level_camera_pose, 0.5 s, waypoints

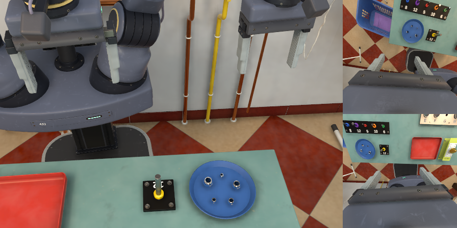R -145 337 383, 0 100 0, -98 0 -19, 110. L 173 390 485, 2 100 -10, -98 0 -18, 84. Camera 668, 0 74 68, 100 0 0
R464584346500600500402500481110 L543597371502600490402500482084

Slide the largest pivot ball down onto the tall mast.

L530620359503596473401499485055
